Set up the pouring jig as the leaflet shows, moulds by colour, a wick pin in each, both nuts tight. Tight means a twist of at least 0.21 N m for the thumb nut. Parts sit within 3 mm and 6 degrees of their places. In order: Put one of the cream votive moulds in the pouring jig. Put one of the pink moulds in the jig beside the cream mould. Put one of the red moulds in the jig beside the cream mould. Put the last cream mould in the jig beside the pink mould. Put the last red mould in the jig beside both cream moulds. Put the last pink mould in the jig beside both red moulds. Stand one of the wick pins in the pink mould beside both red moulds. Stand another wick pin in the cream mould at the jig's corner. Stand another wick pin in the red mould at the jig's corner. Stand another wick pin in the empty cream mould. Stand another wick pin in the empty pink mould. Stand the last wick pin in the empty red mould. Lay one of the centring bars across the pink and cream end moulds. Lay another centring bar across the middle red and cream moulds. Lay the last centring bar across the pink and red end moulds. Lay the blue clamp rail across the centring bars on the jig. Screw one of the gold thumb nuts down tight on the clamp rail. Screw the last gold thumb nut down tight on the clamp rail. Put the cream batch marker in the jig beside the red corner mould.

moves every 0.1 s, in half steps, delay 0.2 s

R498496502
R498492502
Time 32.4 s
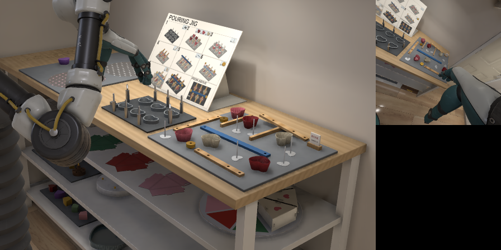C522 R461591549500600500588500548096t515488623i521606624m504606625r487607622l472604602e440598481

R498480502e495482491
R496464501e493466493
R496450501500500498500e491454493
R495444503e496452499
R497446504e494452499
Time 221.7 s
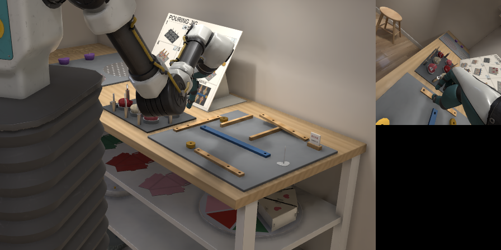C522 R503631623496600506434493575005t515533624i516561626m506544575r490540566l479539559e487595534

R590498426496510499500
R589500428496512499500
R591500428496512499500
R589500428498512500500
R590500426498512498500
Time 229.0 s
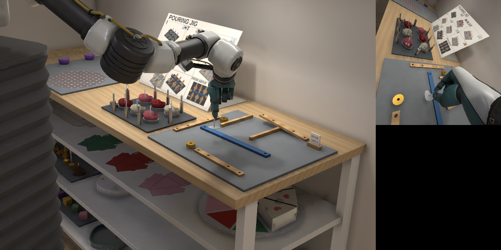C522 R521632609500600500498500600000t515539624i516553626m506544570r490541562l479539557e467570531

B532548474
B529544476
B526538479
B522533482
B518527485
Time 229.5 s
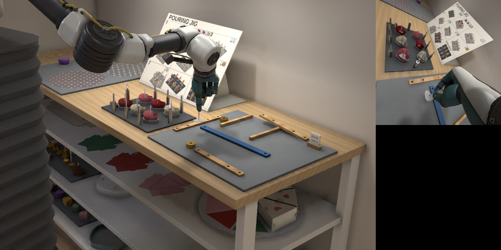C522 R510633622500600500509500600000t515539624i516553626m506544570r490541562l479539557e448570550

B513521489
B509514493
B505507496
hold
hold
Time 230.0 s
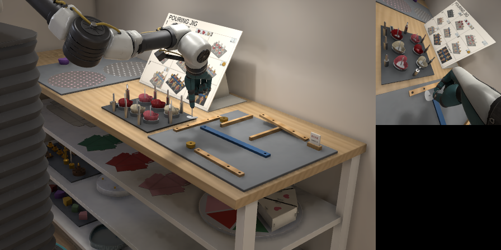C522 R506633629500600500513500599000t515539624i516553626m506544570r490541562l479539557e439570561

hold
hold
hold
hold
hold
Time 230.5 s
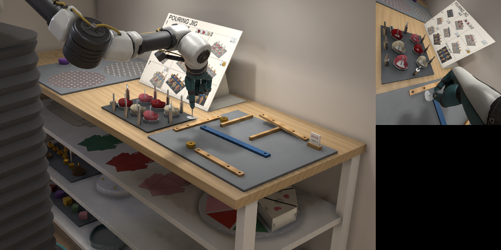C522 R506633628500600500513500599000t515539624i516553626m506544570r490541562l479539557e439570561

hold
R487482518500506500500
R474466539500514500500
R461456561500520498500t500503500i501496499
R451454574502526498500
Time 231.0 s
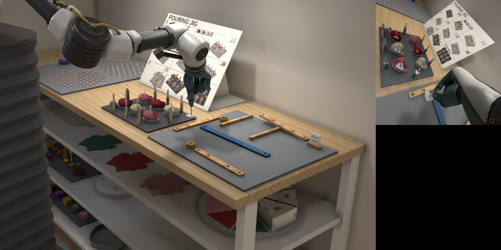C522 R505631631500600500516500599000t515539624i516553626m506544570r490541562l479539557e439570561

R443458587502530500500
R440468590502532500500
R442486593502532498500
R442504595502532498500
R444522593500532498500
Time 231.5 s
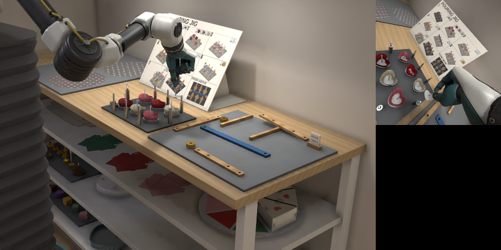C522 R492622650501600501539498592000t515538625i517553626m506544570r490541562l479539557e433580565

R447536587500530498500
R453544572500524498500
R462548553500518498500
R477544531498512498500
R488538514
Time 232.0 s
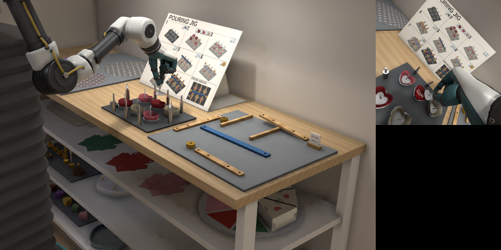C522 R480629670502600503560497580000t515538625i517553626m506544570r490541562l479539557e410603596

R497520506
R498506502
hold
hold
hold
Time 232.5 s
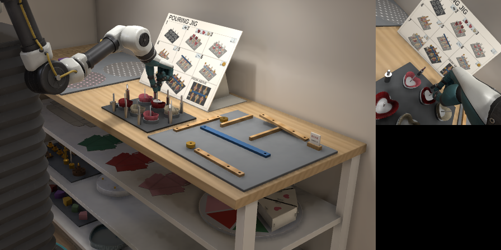C522 R477636675503600502564497577000t515538625i517553626m506544570r490541562l479539557e402605603

R498500500502504498500
R498502498503508496500
R498502498503508494500
R496504499503508494500
R496510499503506494500
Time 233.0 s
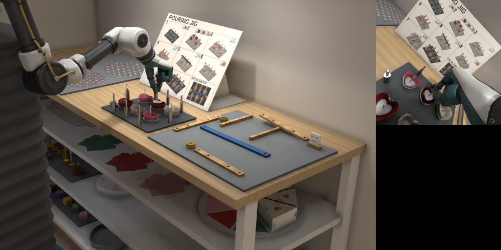C522 R477637674504600503566495575000t515538625i517553626m506544570r490541562l479539557e401606603

R498518500
R498524500500502498500t501504499i500497499
R498524500
R498514502
hold
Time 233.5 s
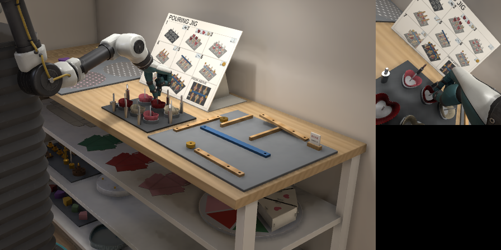C522 R477642674508600504569492572000t515538625i517553626m506544570r490541562l479539557e398607603

hold
hold
hold
hold
R500496502
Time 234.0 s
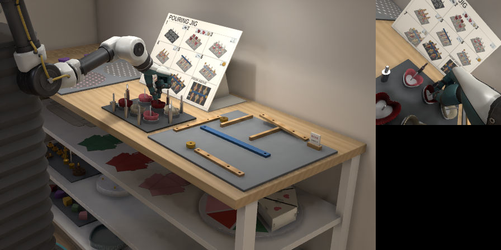C522 R477643674508600504569492572000t515538625i516553626m506544570r490541562l479539557e397607603

hold
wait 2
Rt500502499i500498499
Rt500501500i500499500
Rt500498500i500502500
Rt500496500i499504500
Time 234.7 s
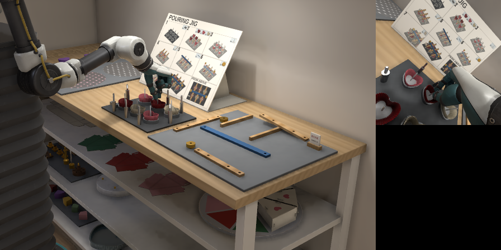C522 R477643674508600504569492572000t515538625i516553626m506544570r490541562l479539557e397607603

Rt500493499i499508499m500500501r500500501l500500501
Rt500495500i499507500m500500503r500500502l500500502
Rt500498500i499504500m500500502
Ri500501500m500500502r500500502
R498490500m500500502l501500501
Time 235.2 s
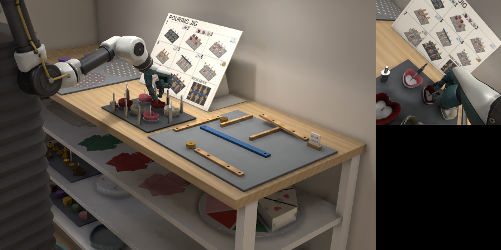C522 R477643674508600504569492572004t515533624i516560625m507544571r490541563l478539557e397607603

R498476500r500500501
R494462499500498500500r500499501
R489454494500494502500
R478460483497486504500
R464474469497476506500
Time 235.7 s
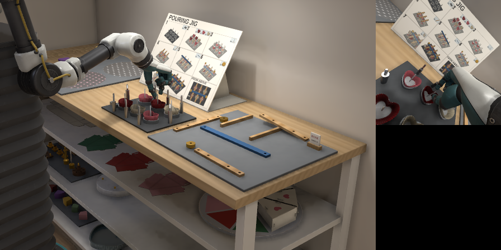C522 R477639674508600504569492572005t515533625i516561625m507544574r490541565l479539559e398607603

R453486461495470505500
R449494458495468505500
R455498463495470505500
R460504468495474505500
R471510480497482506500
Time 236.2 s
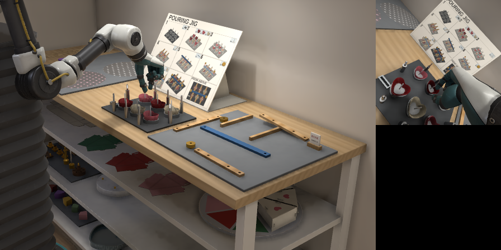C522 R468633666504600502553496585005t515533625i516561625m507544574r490540566l479539559e399606590

R480520487497488504500
R489518494
hold
R498500500500498500500
hold
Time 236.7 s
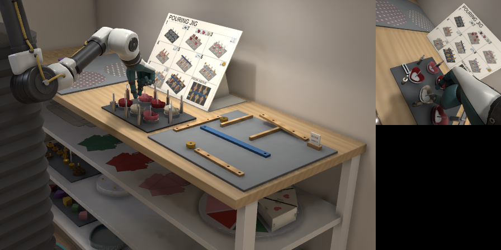C522 R461637661500600500540500592005t515533625i516561625m507544574r490540566l479539559e399604581

hold
hold
R499510504
R499522504
R497526504
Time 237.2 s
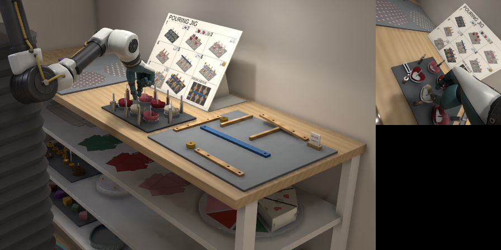C522 R461637660500600500539500592005t515533625i516561625m507544574r490540566l479539559e400604581

R498520502
R498512502
hold
hold
hold
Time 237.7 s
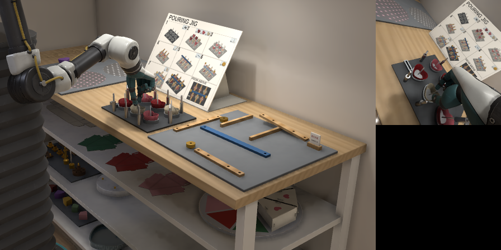C522 R461643661500600500539500592005t515533625i516561625m507544574r490540566l479539559e398605582

Rt500505500i500495500
hold
Rt500505500i500495500
Rt500505500i501495500
Rt500505500i501495500
Rt500505500i501495500
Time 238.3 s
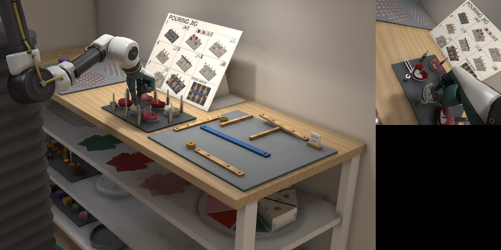C522 R461643661500600500539500592000t515538625i516556626m507544574r490540566l479539559e397605582

Rt500503499i500497499m500500499r500500499
Ri500497498m500500498r500501498l500500499
Rt501503498m500500497l500500498
Ri500500499r500501498
hold
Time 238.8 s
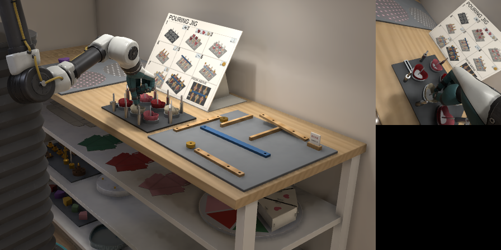C522 R461643661500600500539500592000t514538625i517552626m507544573r490540565l479539559e397605582

hold
hold
R500494502
R500490502
hold
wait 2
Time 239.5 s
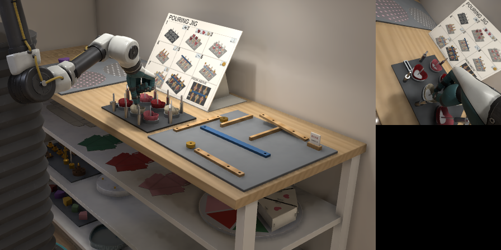C522 R461642661500600500539500592000t515537625i517552626m507544571r490541563l479539557e398604582

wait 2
R498498502500498500500
R497498504500496500500
R497500504500494500500
R499500504500494500500
R499500504500494498500
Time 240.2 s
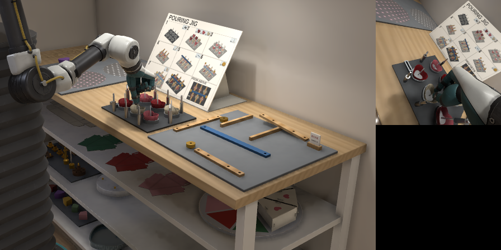C522 R461642661500600500537500593000t515537625i517552626m507544571r490541563l479539557e398604582

R497500504
R497500504502498500500
hold
R500498500500498500500
hold
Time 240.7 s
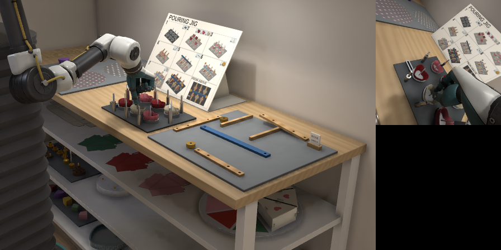C522 R461643662501600501534499594000t515537625i517552626m507544571r490541563l479539557e399604582

R498498502
hold
Rt501502499
Rt499500500
Rt500498500i500502501
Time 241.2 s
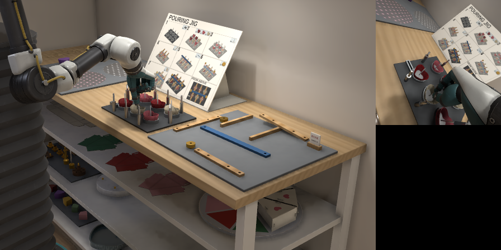C522 R461643662501600501533499594000t515537625i517552626m507544571r490541563l479539557e399604582

Rt500496500i499505501
Rt500493499i498513501m500500501r500500501l500500501
Ri498513500m500500502r500500502
Rt500499500i499507499l500500502
Rt501503500i500501499m500500502
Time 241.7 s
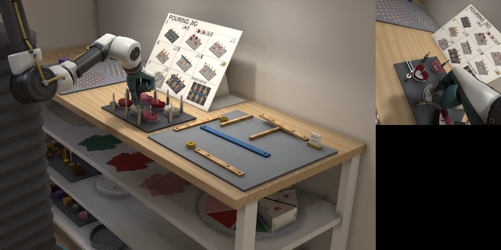C522 R461643662501600501533499594005t514531625i516557627m507544572r490541564l478539558e399604582

R498490502r500499501
R498476502
R502462502500504500500t500501500
R510454503500510500500
R519460507498518500500
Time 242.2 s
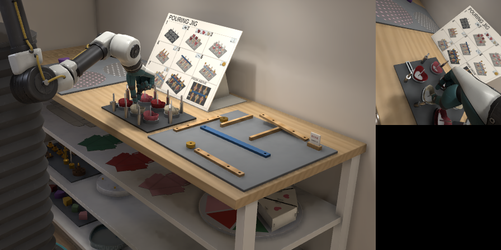C522 R461640662501600501533499594005t515533624i515561625m507544574r490540566l478539559e399604581

R529474510498526500500
R531488513500528500500
R529496510500526500500
R523498509498522500500
R517498507498518500500
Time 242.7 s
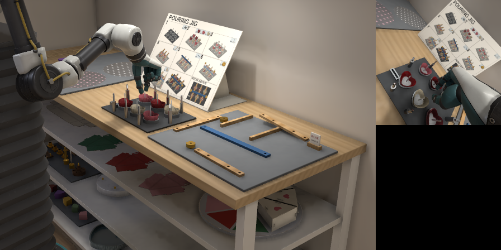C522 R467633663500600500551499586004t515533624i515561625m507544574r490540566l478539559e402604586

R509498505500512500500
R504498503
hold
hold
hold
hold
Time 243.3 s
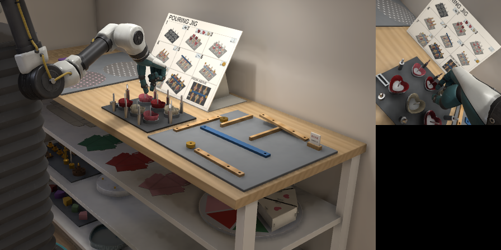C522 R470634664500600500560500580004t515533624i515561625m507544574r490540566l478539559e402605590

Rt500499500i500502500
Rt500489502i499513502
Rt500474502i499529502
Rt500463500i499535500
Rt500465497i501531496
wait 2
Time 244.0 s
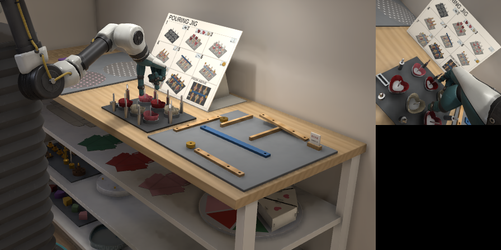C522 R470634664500600500560500580041t515510627i514588628m507544574r490540566l478539559e402605590

hold
hold
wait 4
R507492497500510500500t500513501i499492500
R515488494500520500500t500516500i499489500
R524486489498528500500t500515498i500489499
